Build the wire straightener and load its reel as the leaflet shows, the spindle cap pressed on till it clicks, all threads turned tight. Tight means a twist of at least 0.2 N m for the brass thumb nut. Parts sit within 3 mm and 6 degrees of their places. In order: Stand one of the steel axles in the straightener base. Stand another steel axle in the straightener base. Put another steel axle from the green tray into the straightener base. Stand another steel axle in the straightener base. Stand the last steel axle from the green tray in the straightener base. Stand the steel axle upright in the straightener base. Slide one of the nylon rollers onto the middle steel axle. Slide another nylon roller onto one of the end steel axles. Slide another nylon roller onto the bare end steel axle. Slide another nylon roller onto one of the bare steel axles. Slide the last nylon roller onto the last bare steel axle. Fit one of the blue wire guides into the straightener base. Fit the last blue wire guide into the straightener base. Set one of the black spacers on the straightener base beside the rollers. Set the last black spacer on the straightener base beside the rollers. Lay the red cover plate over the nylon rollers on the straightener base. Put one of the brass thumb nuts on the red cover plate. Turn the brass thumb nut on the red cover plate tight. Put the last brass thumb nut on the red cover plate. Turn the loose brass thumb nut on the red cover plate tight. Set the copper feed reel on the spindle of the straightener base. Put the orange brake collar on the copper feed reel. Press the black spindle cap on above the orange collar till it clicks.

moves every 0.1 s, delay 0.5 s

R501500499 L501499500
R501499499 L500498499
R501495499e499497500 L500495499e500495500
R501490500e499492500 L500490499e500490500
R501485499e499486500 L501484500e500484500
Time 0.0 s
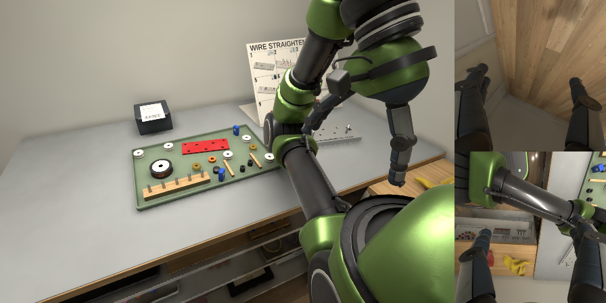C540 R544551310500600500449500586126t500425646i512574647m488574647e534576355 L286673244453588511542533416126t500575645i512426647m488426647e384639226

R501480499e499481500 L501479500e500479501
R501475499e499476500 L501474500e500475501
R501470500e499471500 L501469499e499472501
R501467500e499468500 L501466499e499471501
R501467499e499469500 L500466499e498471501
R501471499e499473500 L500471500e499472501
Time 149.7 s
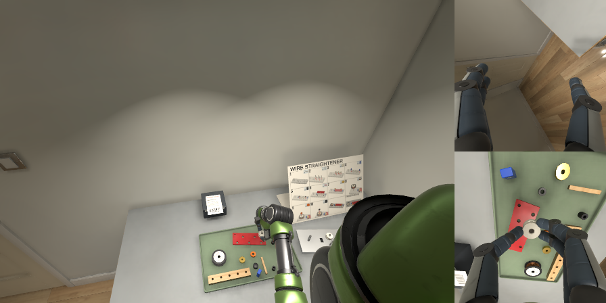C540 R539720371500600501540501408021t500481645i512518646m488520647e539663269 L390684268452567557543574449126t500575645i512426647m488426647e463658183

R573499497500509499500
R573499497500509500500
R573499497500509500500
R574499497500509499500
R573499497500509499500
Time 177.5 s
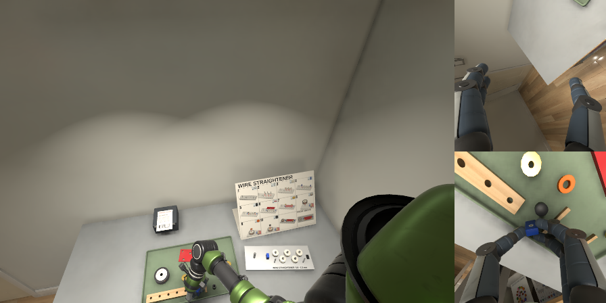C540 R467750324500600500557500582011t500486644i512517646m488511645e527661276 L390684268452567557543574449126t500575645i512426647m488426647e463658183

R501493500t500501499m500503500
R501482500t500501500i500496499m500503501
R507470501500504500500t500502499i500495498m500501500
R515461504500509501500t500504499i500494498m500499500
R528462507500516500500
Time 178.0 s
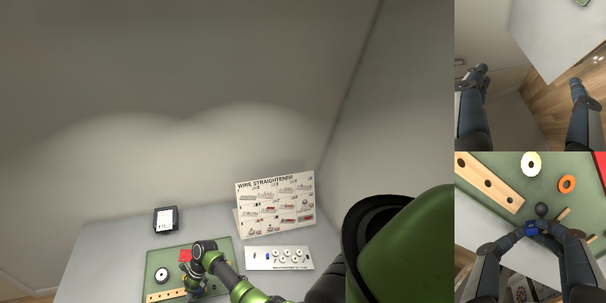C540 R467750324500600500557500582012t500485645i512517646m488511646e527661276 L390684268452567557543574449126t500575645i512426647m488426647e463658183

R542470512500523500500t500505498i500494498m500498499
R553482515499529500500t500505498i500493498m500497499
R559491517500533500500t500506498i500492498
R560497517500535500500
R561499517500536499500i500492497
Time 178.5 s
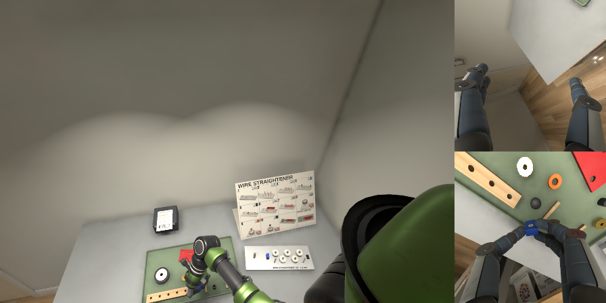C540 R471738325500600500564500577012t500485645i512516646m488513646e532662270 L390684268452567557544574449126t500575645i512426647m488426647e463658182

R561500517500536499500
R561500517500536499500t500504499i500494498m500500501
R561500517501535499500
R561500517501535499500
R562500518501535499500t500503499i500495498m500501500
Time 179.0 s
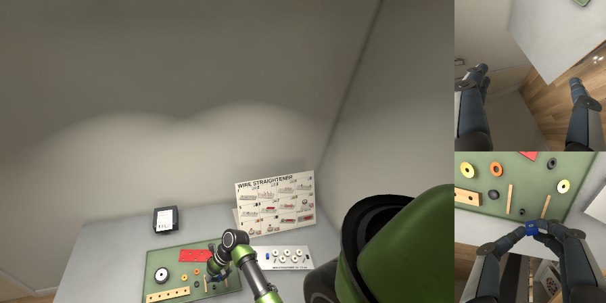C540 R491734331499600500589501545011t500486644i512516647m488511645e538663261 L390684268452567557543574449126t500575645i512426647m488426647e463658183

R562500517500536499500t500502499
R562500517500536499500t500501500i500496499m500502500
R561500517500536499500
R561500518500535499500t500502499i500495498
R562500518500535499500
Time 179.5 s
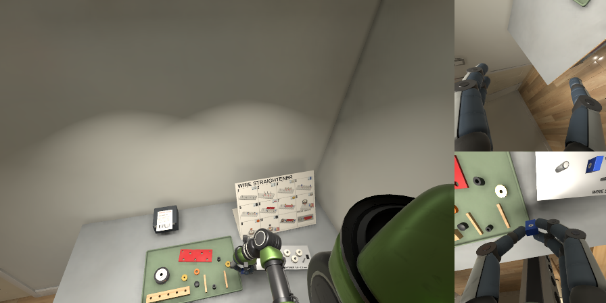C540 R516734339499600500600501496011t500486645i512516646m488512646e539663254 L390684268452567557543574449126t500575645i512426647m488426647e463658183

R562501518500535498500
R562500518500536498500t500504499i500495498m500499500
R561500518500536499500t500505498i500493498m500498499
R562500518501536499500t500506498m500497499
R562500518501535499500m500498500
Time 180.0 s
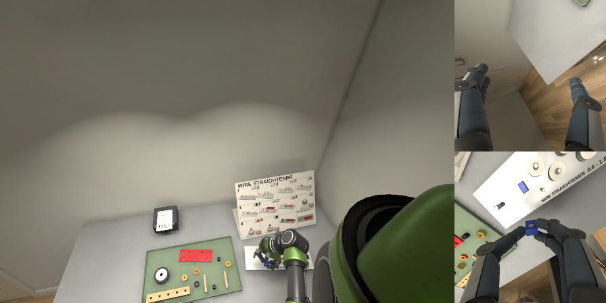C540 R544734347498600499582501443013t500485645i512516646m488513646e536663255 L390684268452567557543574449126t500575645i512426647m488426647e463658183

R562501518500535498500
R559506518500534499500m500499500
R554515517500532499500t500504499i500494498
R544523513500525499500t500503499i500495498m500500499
R530529508500517499500m500501500
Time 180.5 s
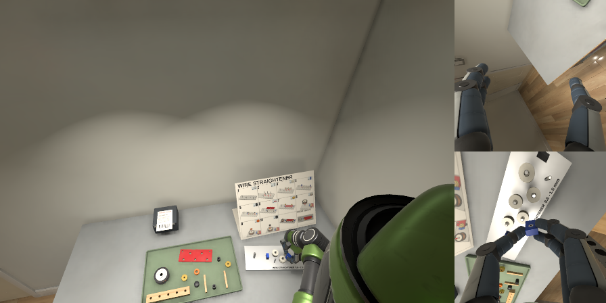C540 R567734353499600500548501412011t500486645i512516646m488512646e538663261 L390684268452567557543574449126t500575645i512426647m488426647e463658183

R516526504500509499500t500502499
R506517501t500503499i500494498
Rt500504499i500493498m500499500
R500501499t500503499i500494498m500501500
R500499499501500499500
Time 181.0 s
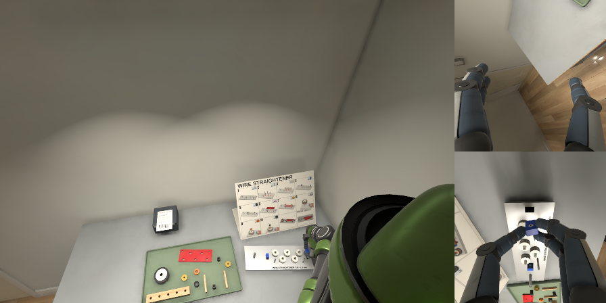C540 R590741360499600500504500400012t500485645i512516646m488512646e545662273 L390684268452567557543574449126t500575645i512426647m488426647e462658183

hold
Rt500502499
R500499499500501500500
R501499499499503501500
R502499499498506502500t500504499m500500501
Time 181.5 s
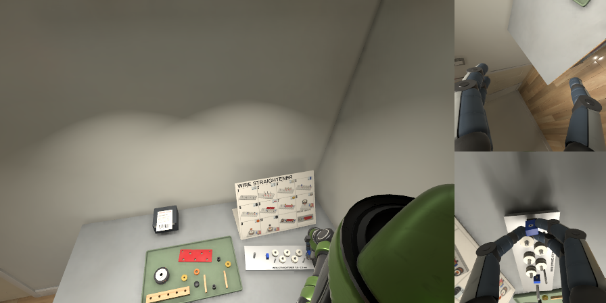C540 R592745361499600500501500400012t500485645i512516646m488512646e547662275 L390684268452567557543574449126t500575645i512426647m488426647e462658183

R504499499497508503500i500494498m500499500
R504500499497509503500
R502502499
R499505499t500503499m500501500
R498508499
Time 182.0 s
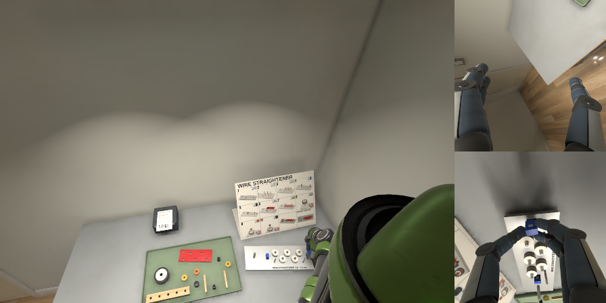C540 R592745361499600499498499400012t500485645i512516646m488513646e547662275 L390684268452567557543574449126t500575645i512426647m488426647e462658183

R498511498i500495498
R499511498t500502499
R500511498t500503499m500499500
R500508499t500505498i500495499m500498499
R500504499500500501500t500507497i500495499m500496499
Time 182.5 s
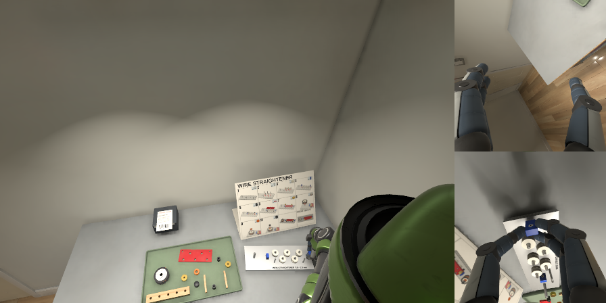C540 R592746361496600497490496401012t500485645i512516646m488512646e548661277 L390684268452567557543574449126t500575645i512426647m488426647e462658182

Ri500495499
Rt500507498m500495498
R499501499500500500500
hold
hold
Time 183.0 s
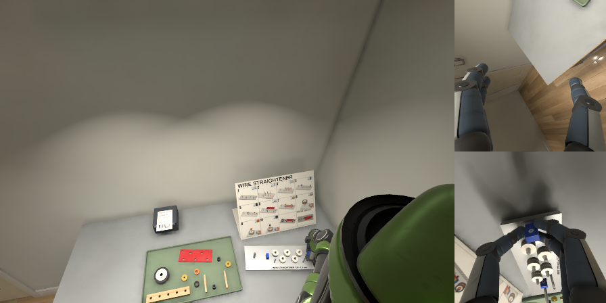C540 R592750361496600497490496401011t500486644i512515645m488513646e549661278 L390684268452567557543574449126t500575645i512426647m488426647e462658183

hold
Rt500505498i500496500m500496499
Rt500501500i500499501m500501500
Rt500496501i500503501m500505501
Rt500495501i500504501m500506501
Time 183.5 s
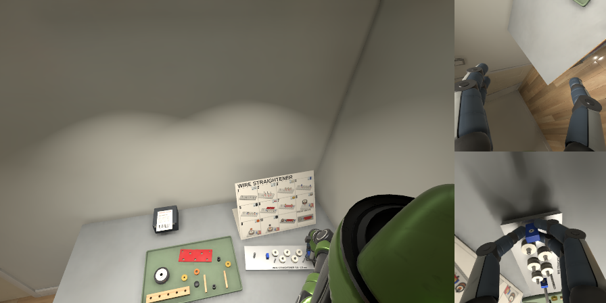C540 R592750361496600497490496401011t500486644i512515645m488512646e549661279 L390684268452567557543574449126t500575645i512426647m488426647e462658183

Rt500495501m500506501
R500500499
Rt500499500m500501500
hold
hold
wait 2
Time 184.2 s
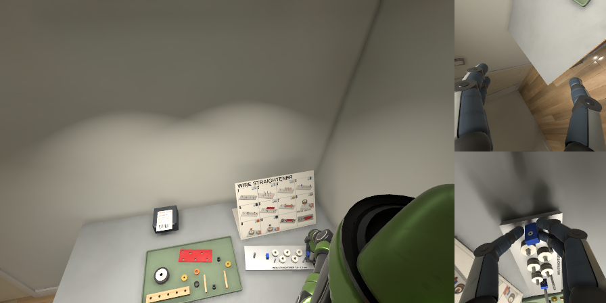C540 R592750360496600496490496401021t500480646i512518647m488519647e549661278 L390684268452567557543574449126t500575645i512426647m488426647e462658182

hold
hold
Rt500497500i500503500m500503500
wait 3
R499497498500498498500
R498495499499493495500
R496493499498488491500
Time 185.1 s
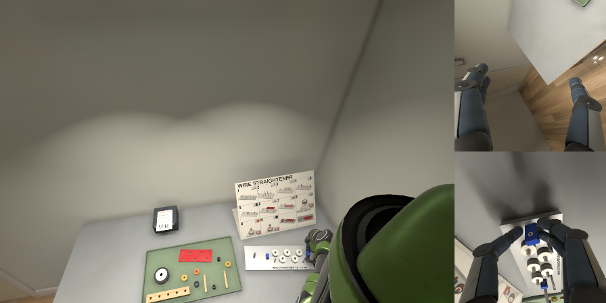C540 R592750360496600497490496401025t500478646i512520647m488521647e549661278 L390684268452567557543574449126t500575645i512426647m488426647e462658183

R495491499498483487500
R494491498498482486500
R495492498499483487500
R496493499500487490500t500505500i500495500m500494500
hold
Rt500505500i500495500m500494500
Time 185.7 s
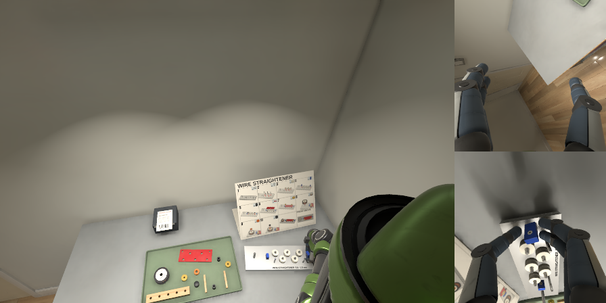C540 R592749361502600495498495400027t500477646i512521647m488522647e547661277 L390684268452567557543574449126t500575645i512426647m488426647e462658183

Rt500503499i500498499m500498499
Rt500506498i500495498m500495498
Rt500506497i500495498
R500498499t500504499i500496499
R501496499501502502500t500504499i500495499
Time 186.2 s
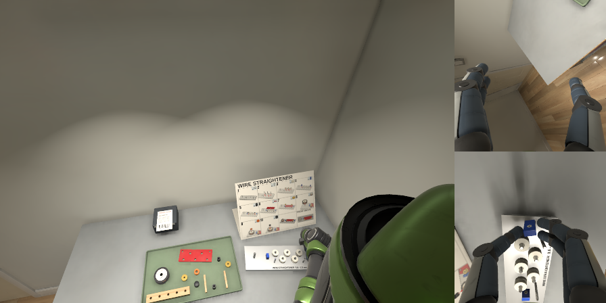C540 R591746360518598496517493402019t500481646i512518647m488517647e544662273 L390684268452567557543574449126t500575645i512426647m488426647e463658183

R502495499501505505500
R503495498503510510500
R504496498504512513500
R504497498504512513500
R503497498503510510500
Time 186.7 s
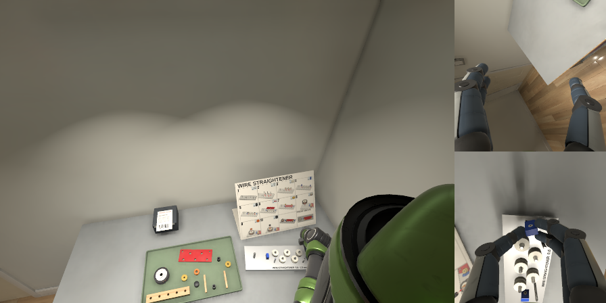C540 R591746360518598496517493402013t500485645i512516646m488514646e544662273 L390684268452567557543574449126t500575645i512426647m488426647e462658183

R502498498502506506500
hold
R500499499
hold
hold
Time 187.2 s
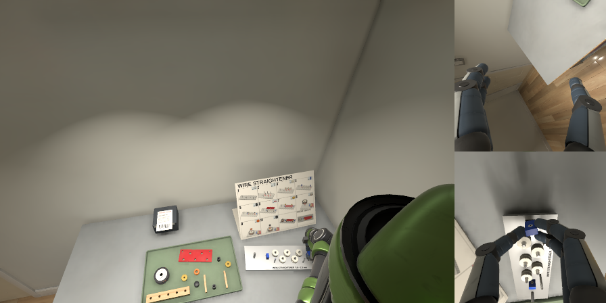C540 R592745360504600499504499400013t500485645i512515646m488514646e546662274 L390684268452567557543574449126t500575645i512426647m488426647e462658183

R500500500498503499500
R500500500496506498500
R499500501495508498500
R499500501495508498500
R499503501
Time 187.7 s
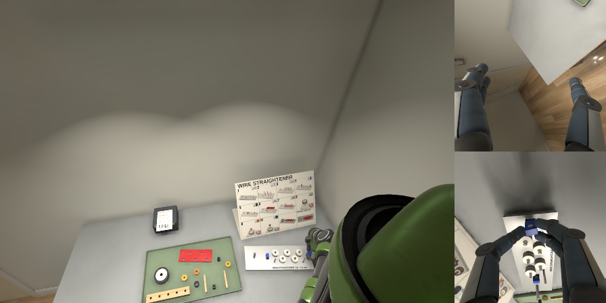C540 R592745360500600500500500400013t500485645i512515646m488514646e546662274 L390684268452567557543574449126t500575645i512426647m488426647e462658183

R499505500498503499500
R499506499
R500505499
hold
R500501499i500494498m500499500
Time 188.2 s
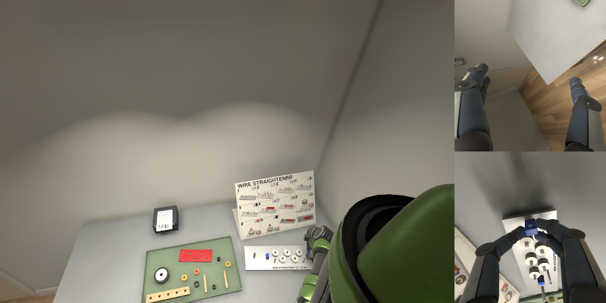C540 R592745360502600494491494401013t500485645i512515646m488514646e546662276 L390684268452567557543574449126t500575645i512426647m488426647e462658183

hold
hold
R499506499
R500511499
R500510499
